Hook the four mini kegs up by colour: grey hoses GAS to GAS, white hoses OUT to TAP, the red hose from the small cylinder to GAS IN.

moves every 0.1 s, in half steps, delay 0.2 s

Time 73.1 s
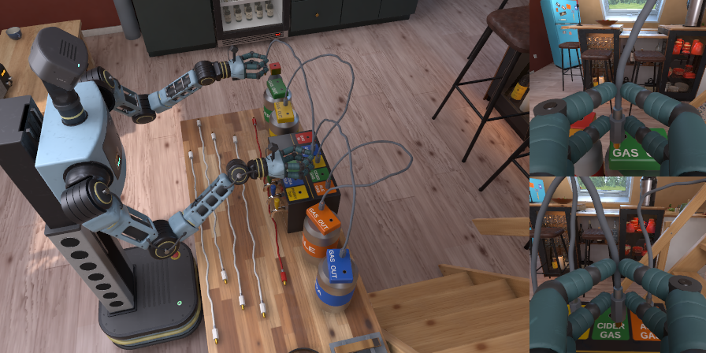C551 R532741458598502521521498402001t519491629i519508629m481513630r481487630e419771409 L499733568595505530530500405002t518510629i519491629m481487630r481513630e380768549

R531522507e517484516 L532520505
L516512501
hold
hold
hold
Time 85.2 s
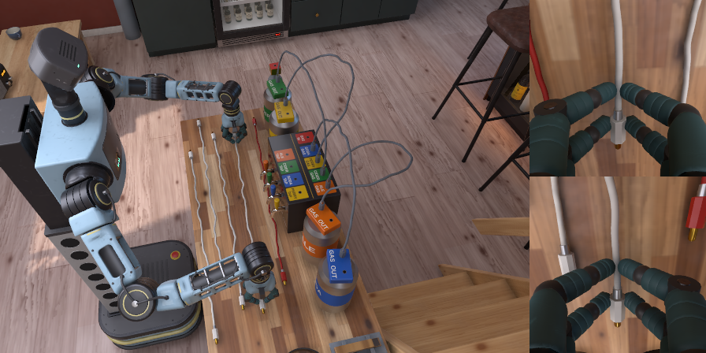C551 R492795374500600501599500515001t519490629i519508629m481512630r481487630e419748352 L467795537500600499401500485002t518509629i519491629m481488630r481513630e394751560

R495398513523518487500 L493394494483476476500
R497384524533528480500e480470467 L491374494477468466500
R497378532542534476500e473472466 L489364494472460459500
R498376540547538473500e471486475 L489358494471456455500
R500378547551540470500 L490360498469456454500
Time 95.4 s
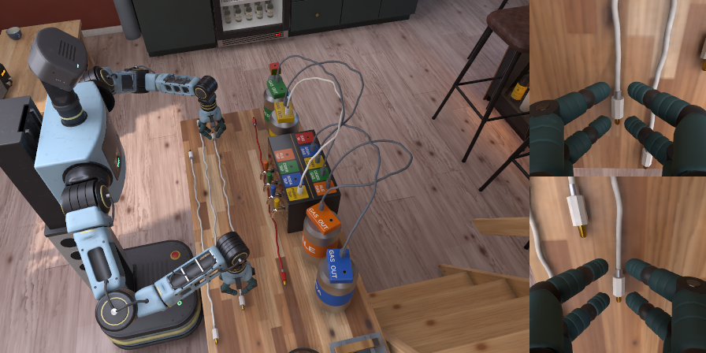C551 R476794380500600501599500517006t519487628i519510628m481511628r481488628e409744344 L445794542500600499402500478006t519513628i519490628m481491628r481510627e375750570

R498546500r500491504 L498546500
R498528500
Rm500507502 L498518500m500493502r500508503
Lm500497501r500505502
Lr500502501
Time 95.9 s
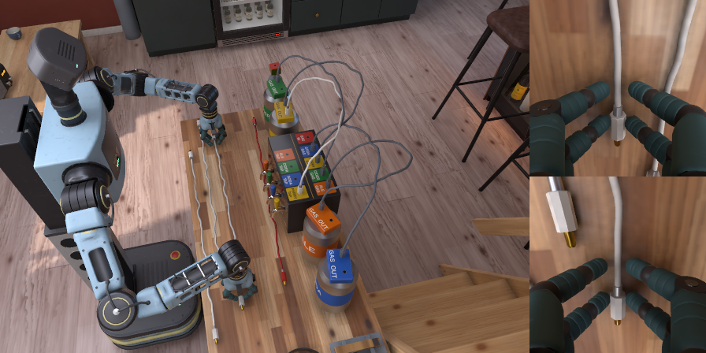C551 R476803380500600501599500516017t519483631i519516631m481516631r481484631e408747345 L445803542500600499402500478017t519517631i519484631m481484631r481516630e374752569

Lt499500500m500497501
Rr500498501 Li500498501
Rt500505500i500495500m500497500r500504500 Lt500496501i500504501m500503501r500496501
R500502500 Lt500496500
Rt500505500m500496500 Lt500495500i500505500m500504500r500495500
Rt500501500i500499500m500499500r500501500 Lt500493497i500510496m500510496r500489496
Rt500513494i500480491m500480491r500521491 Lt500481490i500528483m500530483r500469483
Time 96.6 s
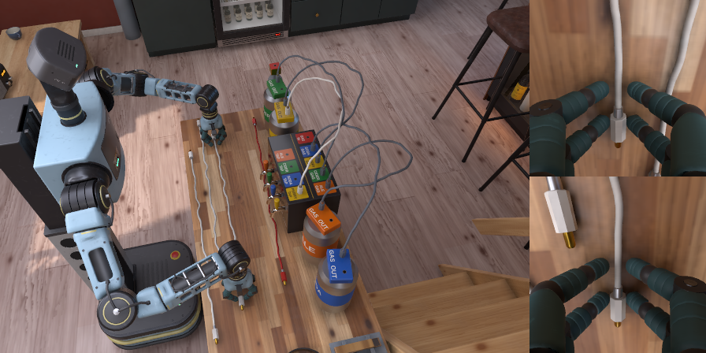C551 R476803380500600501599500516012t519486631i519514631m481516631r481484631e408747345 L445803542500600499402500478013t519515631i519485632m481485631r481517632e374752569

Rt500524486i500465476m500464477r500537476 Lt500473482i500539469m500542468r500457468
Rt500526483i500462471m500459470r500542470 Lt500477486i500534475m500538473r500460473
Rt500521487i500469478m500465478r500535477 Lt500478487i500533476m500537475r500462474
R500494502t500519489i500472481m500469481r500532481 L500498500t500477486i500534475m500537473r500461473
R500482502 L500486500
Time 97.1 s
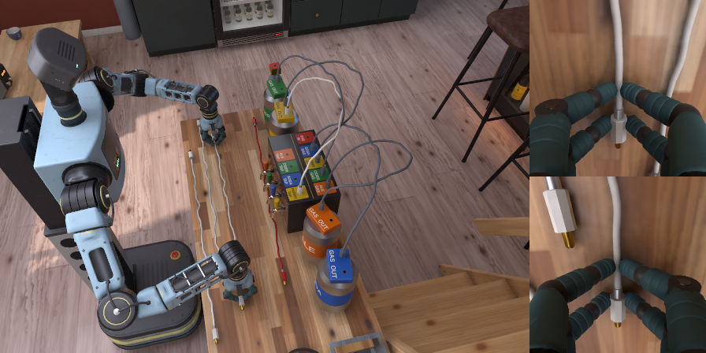C551 R476803380500600501599500516002t519491630i519509630m481513630r481487630e408747345 L445803542500600500402500478001t518510629i519492629m481488630r481514630e374752568

R500466500t500520489i500471481m500468480r500533480 L500470500
R498452500m500467480 L498452502
R496454499 L496452501
R496468499 L496466501
R498484500
hold
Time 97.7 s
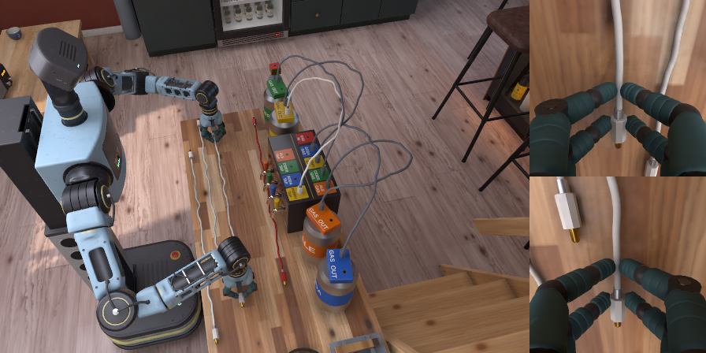C551 R477797380500600501599500516002t519491630i519509630m481513630r481487630e408745344 L445798542500600499402500478001t518510629i519492629m481488630r481514630e374751570

Rm500468480
hold
hold
hold
hold
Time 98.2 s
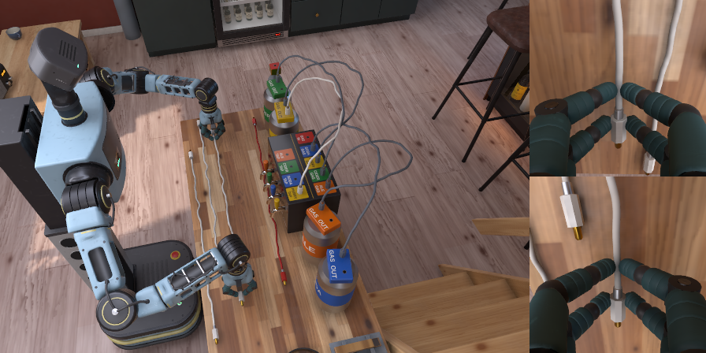C551 R477795380500600501599500516002t519491630i519509629m481513630r481487630e409745344 L445796542500600499402500478001t518510629i519492629m481488630r481514630e374750570

R498500498
hold
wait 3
R498488500 L498488500
R498472502502502498500 L498474500498500498500
R498446502505506495500 L500448498493498494500
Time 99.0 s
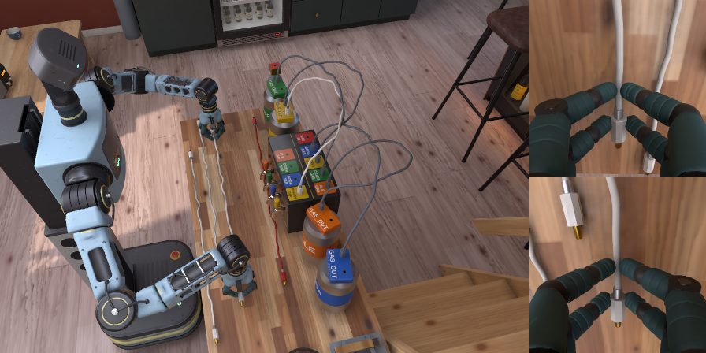C551 R477796380500600501599500516002t519491630i519509629m481513630r481487630e409745344 L445796542500600499402500478001t518510629i519492629m481488630r481514630e374750570

R498422502512512490500 L504424493488498489500
R504398499522520482500 L512404482477496481500
R515380495534530475500 L523394470469496475500
R527370489542538468500 L536390457460496469500
R532366482547544463500 L547390445456496466500
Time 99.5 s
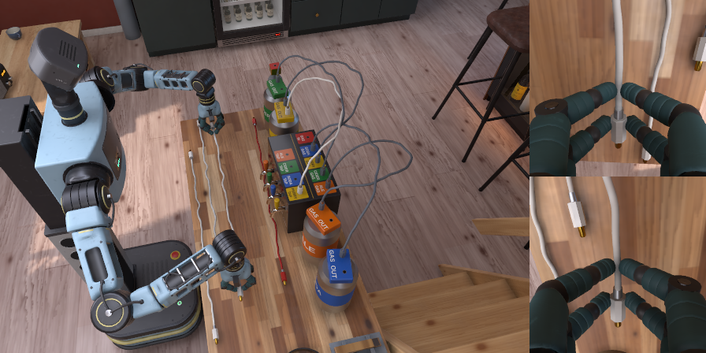C551 R477785380505600507599495510002t519491630i519509629m481513630r481487630e407742341 L446785541505600493403504477001t518510629i519492629m481488630r481514630e374748572

R539368471549546461500m500468481 L557394434452496465500
R545372463549546461500 L563396427450496465500
R550380456549546461500 L566402420448496466500
R553388452549546461500 L567408414448494466500
R556402449550548459500 L569420408446492468500
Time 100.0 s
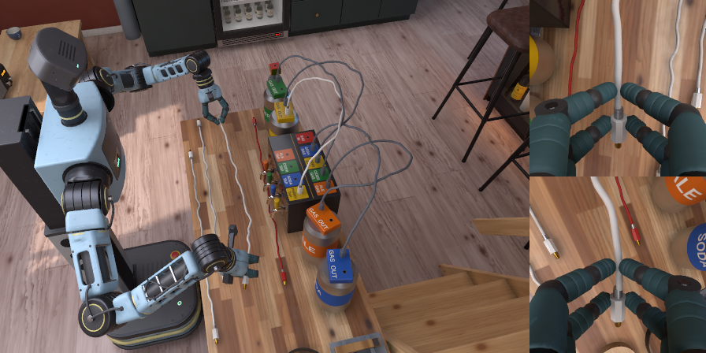C551 R485758377534589531593472477002t519491630i519509629m481513630r481487630e401746342 L456763529528590465406517471001t518510629i519492629m481488630r481514630e377749570

R558416449552548458500t500519489 L569434406445490470500
R560438449554550458500 L574448401441488471500
R563456454554550456500 L579460398441486471500
R567470463554550456500 L585472391438482473500
R569478472554552456500t500520489m500467480 L586478385438480473500
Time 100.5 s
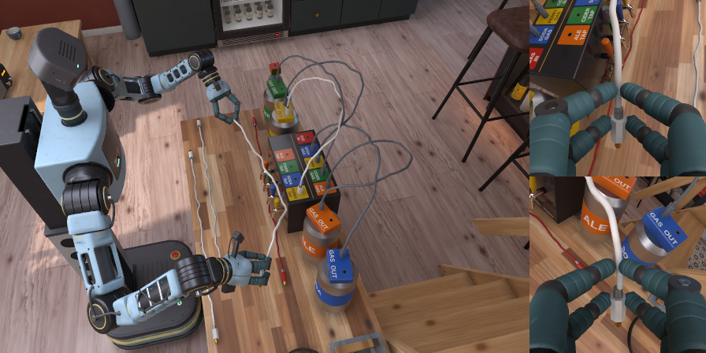C551 R497738367567561542570465438002t519491629i519509629m481513630r481487630e402754348 L471747510547564439413524458001t518510629i519492629m481488630r481514630e386756561

R571484482554550456500 L587484378440476475500
R573488493554550458500 L589490372442474475500
R579492503550546459500 L591496372445470478500
R586496516544542464500 L592500376448466483500
R601498536534532473500 L593504391459464489500
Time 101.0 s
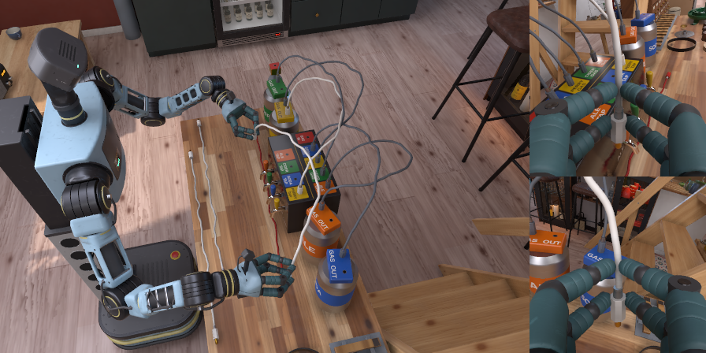C551 R512732360593523529534480408001t519491629i519509629m481513630r481487630e403766362 L490741486564525427423516438001t518510629i519492629m481488630r481514630e391767541

R613498553525522481500t500519489 L591510409472466496500
R610500558 L580514433484474501500
R597506551506506493500 L570520451491482502500
R580514538 L557524461
R564522524t500520489 L548528465500494502500
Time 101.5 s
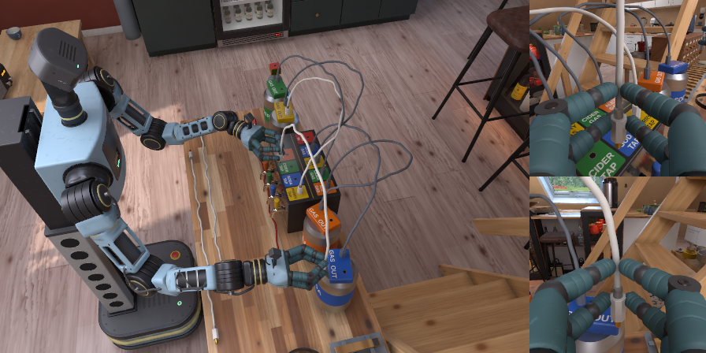C551 R533732365599501512512499401001t519491629i519509629m481513630r481487630e415770379 L510742466580502440440502420001t518510629i519492629m481488630r481514630e397770516

R546522514500500500500 L535526471500496500500m500538474
R529518508 L523520476
R513510507 L511512486
Lr500461474
R499498504t500519489 Lm500537474
